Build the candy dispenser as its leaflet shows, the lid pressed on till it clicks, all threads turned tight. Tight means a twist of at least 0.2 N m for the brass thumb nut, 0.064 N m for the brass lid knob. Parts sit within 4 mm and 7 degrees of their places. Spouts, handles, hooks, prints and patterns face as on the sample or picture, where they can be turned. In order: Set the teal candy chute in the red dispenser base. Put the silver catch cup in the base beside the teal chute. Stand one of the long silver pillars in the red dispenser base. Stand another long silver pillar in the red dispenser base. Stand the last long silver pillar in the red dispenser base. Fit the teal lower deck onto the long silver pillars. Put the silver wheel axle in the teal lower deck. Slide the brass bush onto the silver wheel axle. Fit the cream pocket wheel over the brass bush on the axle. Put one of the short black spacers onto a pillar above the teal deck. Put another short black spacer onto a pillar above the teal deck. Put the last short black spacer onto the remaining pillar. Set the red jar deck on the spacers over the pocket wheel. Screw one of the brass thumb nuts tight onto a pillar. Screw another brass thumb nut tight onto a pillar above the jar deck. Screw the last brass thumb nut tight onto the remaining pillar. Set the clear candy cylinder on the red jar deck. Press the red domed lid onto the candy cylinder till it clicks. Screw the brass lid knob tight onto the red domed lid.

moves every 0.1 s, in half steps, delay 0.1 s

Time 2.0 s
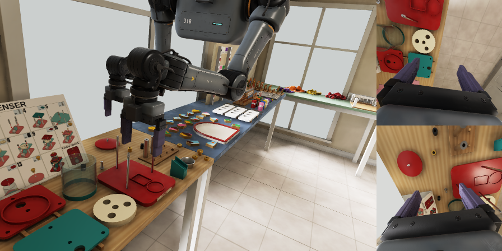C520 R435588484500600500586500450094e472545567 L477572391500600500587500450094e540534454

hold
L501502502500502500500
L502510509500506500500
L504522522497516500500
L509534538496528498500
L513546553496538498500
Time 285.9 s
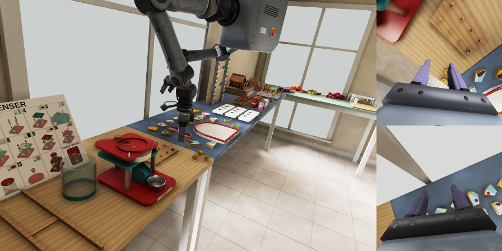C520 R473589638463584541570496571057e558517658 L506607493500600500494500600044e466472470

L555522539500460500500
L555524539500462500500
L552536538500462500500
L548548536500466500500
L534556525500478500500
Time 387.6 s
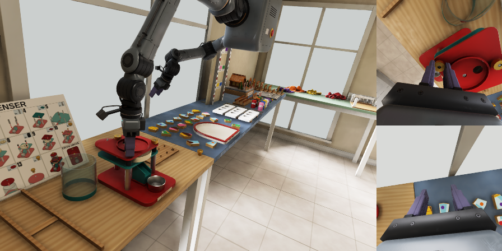C520 R458589608454584530549496587057e535517650 L461597428501600500479500598024e488458449

L496500498500610500500
L496500498500612500500
L497500500498612501500e483496513
L496500501500610500500
L496500501500610500500
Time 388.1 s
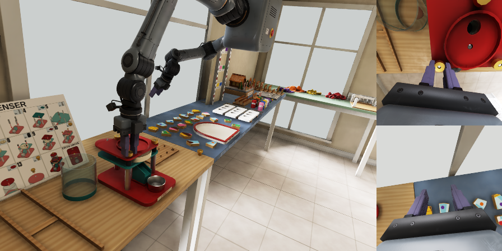C520 R458589608454584530549496587057e535517650 L461597428500600499575500567024e485457451

L496500501500608500511
L498500501500592500500
L498500501500570500500
L498500501500540500500
hold
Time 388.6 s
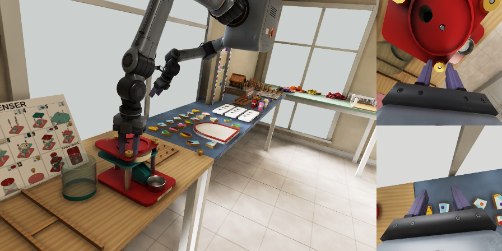C520 R458589608454584530549496587057e535517650 L461597428499600499599501483035e482457454

hold
hold
hold
L500500500500472500500
L500500500500442500500
L502500499500416500500
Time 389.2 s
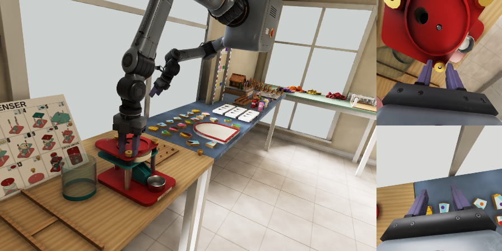C520 R458589608454584530549496587057e535517650 L461597428499600499599501486035e482457454

L502500499500398500500
L500500500500390500500
L500500500500390500500
L500500500500390500500
L503500500498388501500
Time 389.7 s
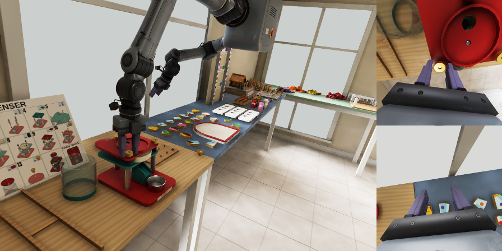C520 R458589608454584530549496587057e535517650 L461597428500600499571500571035e485458451

L500500500498388501500
L500500500501390502500
L500500500501390502500
L500500500500390500500
L500500500500390500500
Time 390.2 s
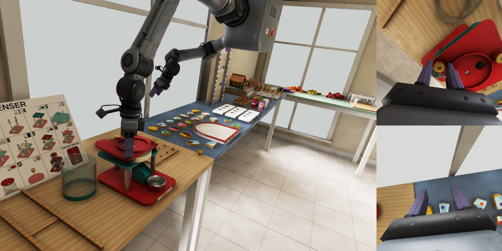C520 R458589608454584530549496587057e535517650 L461597428500600500473500596035e488458449

L500500500500388500500
L500500500500390500500
L500500500500390500500
L500500500500388500500
L500500500500388500500
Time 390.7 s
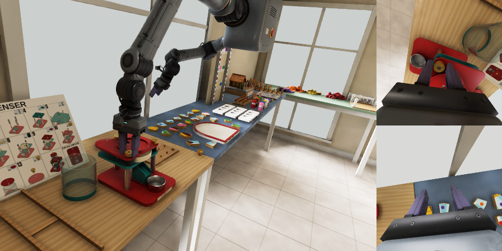C520 R458589608454584530549496587057e535517650 L461597428500600500403500525035e490459447

L500500500500390500500
L500500500500390500500
L500500500500390500500
L498498501500390500500
L500498500500390500500
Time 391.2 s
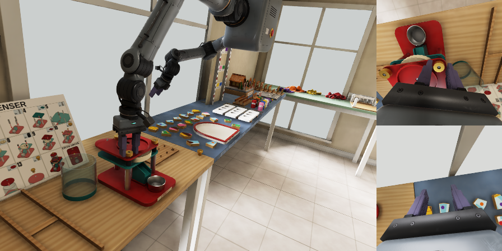C520 R458589608454584530549496587057e535517650 L461597428500600501431500428035e492459446

L502500499500390500500
L500500500500388500500
L498500501500392500477
L499500498498408501500
L500500500500428500500
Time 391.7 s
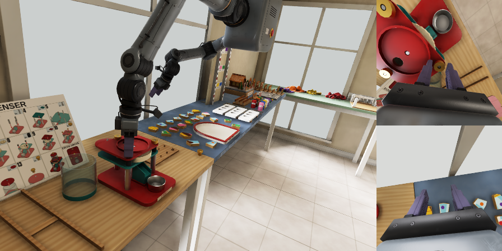C520 R458589608454584530549496587057e535517650 L461597428499600500527500404035e493459445

L500500500500460500500
L500500500
hold
hold
hold
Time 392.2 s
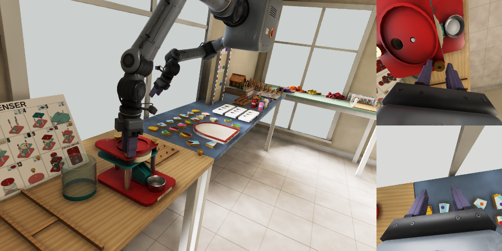C520 R458589608454584530549496587057e535517650 L461597428499600499558500418035e494459445

hold
hold
hold
L500500500500528500500
L500500500500558500500
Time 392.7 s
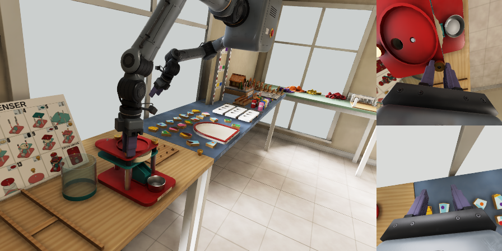C520 R458589608454584530549496587057e535517650 L461597428499600500555500417025e494459445

L500500500500584500500
L500500500500602500500
L500500500500610500500
L500500500500610500500
L500500500499610498500
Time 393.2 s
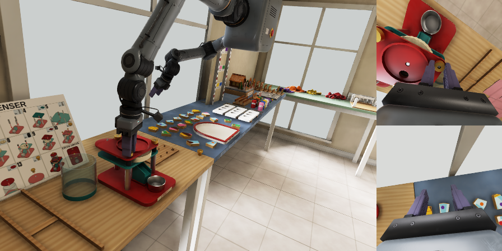C520 R458589608454584530549496587057e535517650 L461597428499600500470500404025e493459446

L499500498499610498500
L499500498500612500500
L499500498500612500500
L499500498499612498500
L499500498499612498500
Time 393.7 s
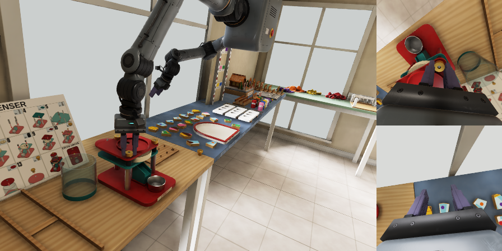C520 R458589608454584530549496587057e535517650 L461597428500600501402500478025e491459447

L499500498500610500500
L499500498500610500500
L499500498500612500500
L499500498500610500500
L499500498498610501500
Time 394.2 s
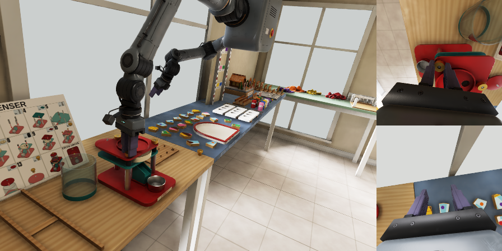C520 R458589608454584530549496587057e535517650 L461597428501600500433500574025e490459448

L499500498498612501500
L499500498500610500500
L497500500500610500500
L497500500500612500500
L497500500500612500500
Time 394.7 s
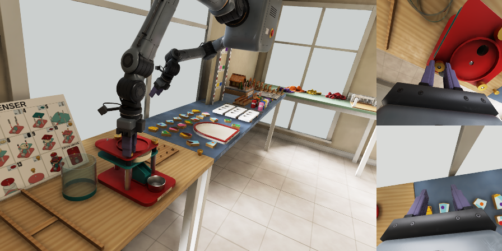C520 R458589608454584530549496587057e535517650 L461597428500600500531500595025e488458449

L497500500500610500500e484498512
L497500500500610500500
L497500500500610500500
L497500500500608500510
L497500500500592500500
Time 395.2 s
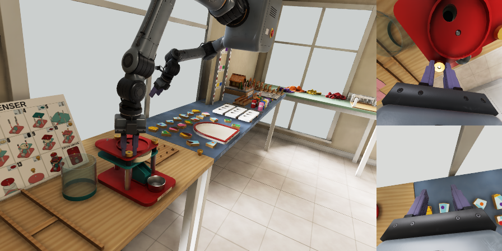C520 R458589608454584530549496587057e535517650 L461597428500600500598500521025e484457452

L497500500500570500500
L497500500500540500500
hold
hold
hold
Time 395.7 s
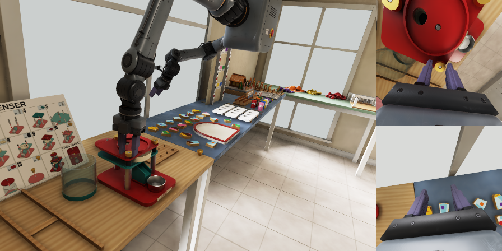C520 R458589608454584530549496587057e535517650 L461597428500600500597500477035e482458454

hold
L503500500500472500500
L503500500500440500500
L500500500500416500500
L500500500500398500500
L500500500498390501500
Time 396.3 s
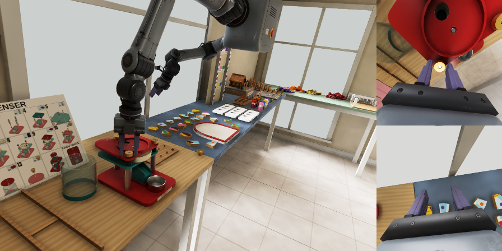C520 R458589608454584530549496587057e535517650 L461597428500600500596500526035e484457453

L500500500498390501500
L500500500500390500500
L500500500501390502500
L500500500501390502500
L500500500500388500500
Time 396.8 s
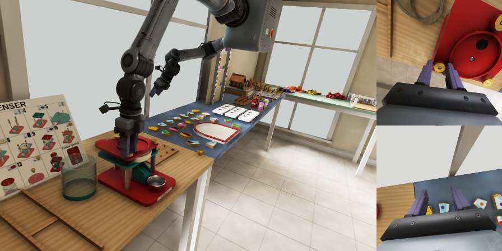C520 R458589608454584530549496587057e535517650 L461597428500600500525500597035e487458450

L500500500500388500500
L500500500500390500500
L500500500500390500500
L500500500500388500500
L502500499500388500500
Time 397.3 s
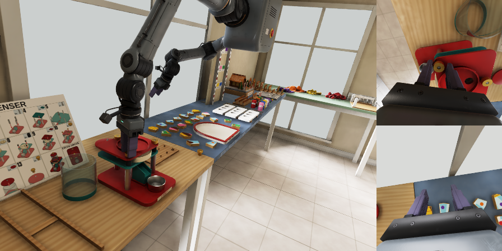C520 R458589608454584530549496587057e535517650 L461597428500600500428500570035e489459448

L500500500500390500500
L498500501500390500500
L500500500500390500500
L502500499500390500500
L500500500500388500500
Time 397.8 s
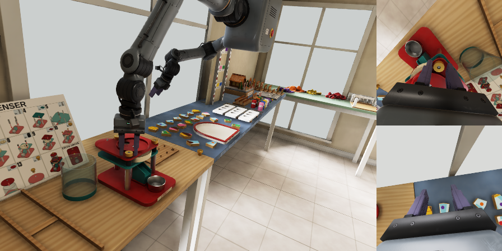C520 R458589608454584530549496587057e535517650 L461597428500600501404500472035e491459447

L498500501500388500500
L500500500500390500500
L500500500500390500500
L500500500500390500500
L500500500500390500500
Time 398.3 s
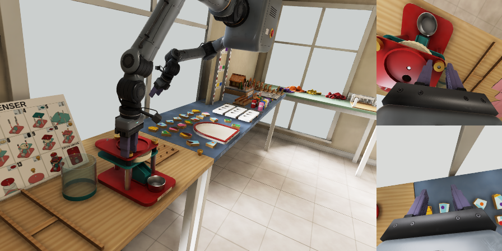C520 R458589608454584530549496587057e535517650 L461597428500600500477500403035e493459446

L500500500500392500477
L500500500500408500500
L500500500500428500500
L500500500500460500500
hold
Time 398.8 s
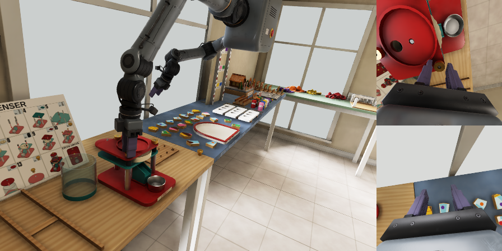C520 R458589608454584530549496587057e535517650 L461597428500600500557500418028e494460445

L500500500
hold
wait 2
L500500500500528500500
L500500500500558500500
L500500500500584500500
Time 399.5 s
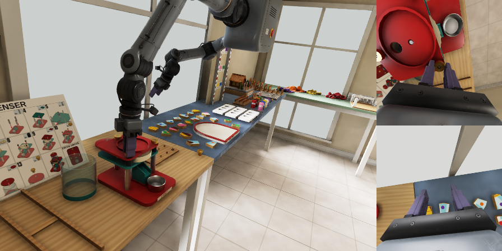C520 R458589608454584530549496587057e535517650 L461597428500600500545500411026e494460445

L500500500500602500500
L500500500500608500500
L500500500500610500500
L500500500500610500500
L499500498500612500500
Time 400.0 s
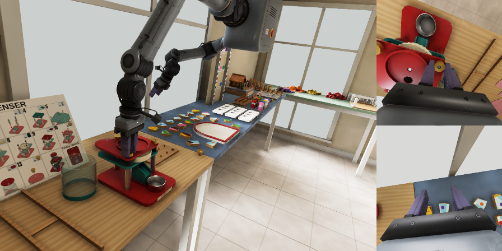C520 R458589608454584530549496587057e535517650 L461597428500600500452500412026e493459446

L499500498500610500500
L499500498500610500500
L499500498500612500500
L499500498499612498500
L499500498499610498500
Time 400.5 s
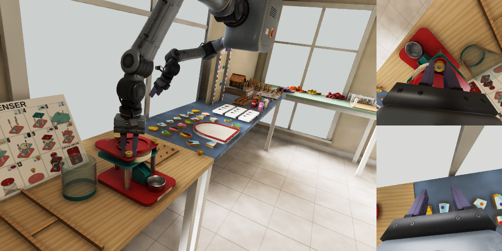C520 R458589608454584530549496587057e535517650 L461597428500600501400500498026e491459447

L499500498500610500500
L499500498500612500500
L499500498500612500500
L498500497500610500500
L498500497500610500500
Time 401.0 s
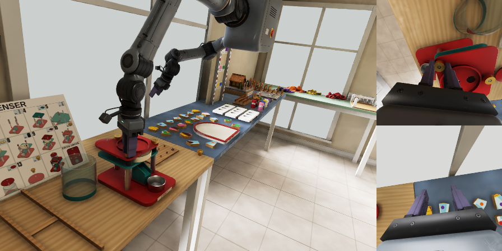C520 R458589608454584530549496587057e535517650 L461597428501600500449500586026e489459448

L496500498498612501500
L497500500498612501500
L497500500500610500500
L497500500500610500500
L497500500500610500500
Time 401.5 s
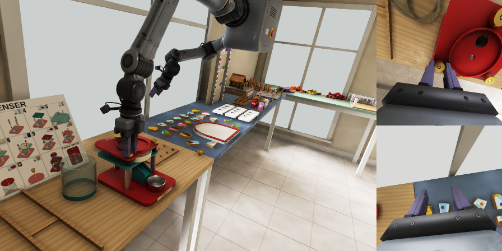C520 R458589608454584530549496587057e535517650 L461597428501600499549500587026e487458450

L497500500500610500500
L497500500500612500500e483498513
L497500500500608500510
L497500500500592500500
L497500500500570500500
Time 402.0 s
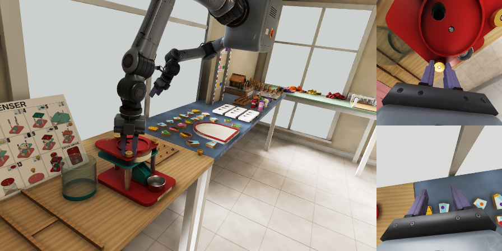C520 R458589608454584530549496587057e535517650 L461597428500600499600501503026e484458453

L500500500500540500500
hold
hold
hold
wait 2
L500500500500476500500
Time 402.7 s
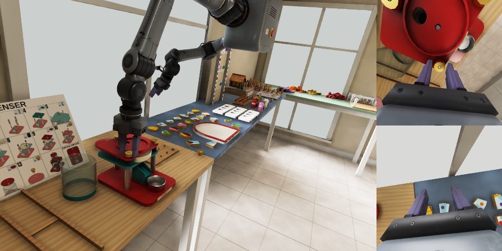C520 R458589608454584530549496587057e535517650 L461597428499600499598501478036e482458454

L500500500500450500500
L500500500500428500500
L500500500500414500500
L500500500500408500500
L500500500500406500500
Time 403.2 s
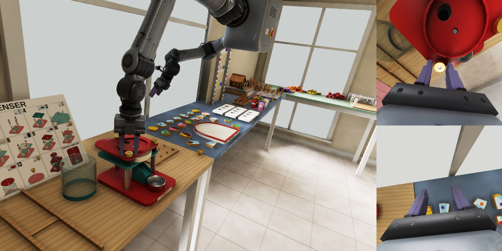C520 R458589608454584530549496587057e535517650 L461597428500600499596501529036e484458452

L500500500500406500500
L500500500500406500500
L500500500501406502500
L500500500501408502477
L502500499500422500500
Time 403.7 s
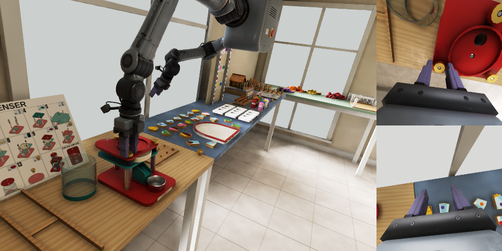C520 R458589608454584530549496587057e535517650 L461597428500600500538500593036e487458450

L500500500500442500500
L498500501500468500500
L502500499499488498500
hold
hold
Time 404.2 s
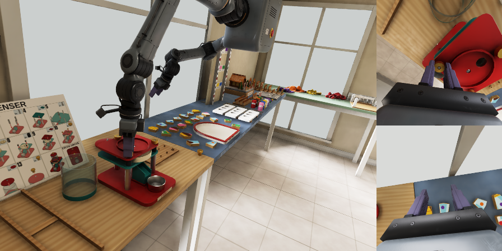C520 R458589608454584530549496587057e535517650 L461597428501600500493500600025e488459449

hold
hold
L500500500498526501500
L500500500498554501500
L502500499500576500500
L502500499500592500500
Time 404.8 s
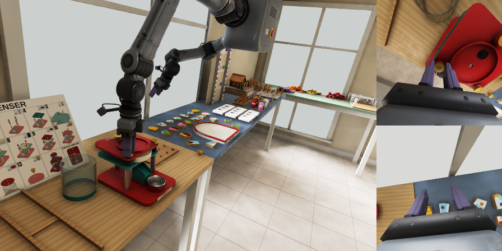C520 R458589608454584530549496587057e535517650 L461597428500600500520500598025e488458449

L500500497499598498500
L500500497499596498500
L500500500500492500500
hold
hold
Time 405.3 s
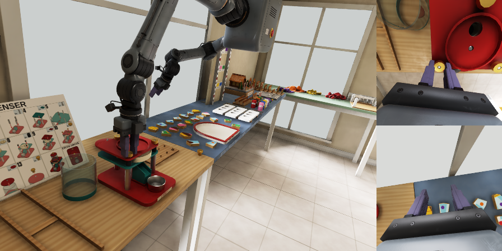C520 R458589608454584530549496587057e535517650 L461597428500600500558500581025e486458450

hold
hold
L500500500500520500500
L500500500500540500500
L500500500500548500500
L500500500500486500500
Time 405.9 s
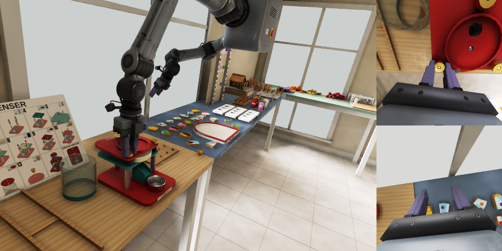C520 R458589608454584530549496587057e535517650 L461597428500600500567500574025e486458450

L500500500
hold
hold
hold
L500500500500502500515
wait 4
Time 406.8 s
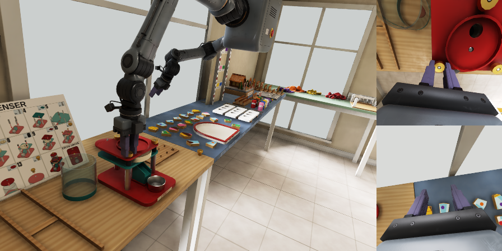C520 R458589608454584530549496587057e535517650 L461597428500600500562500578024e487458450

hold
L500500500500500500500
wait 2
L500492500
L500480500
L500462500
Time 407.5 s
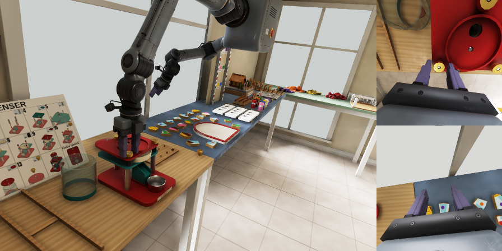C520 R458589608454584530549496587057e535517650 L461597428500600500563500578039e486457450

L500448500500500500485
L500442500
L500444500
L500458500
L500474500
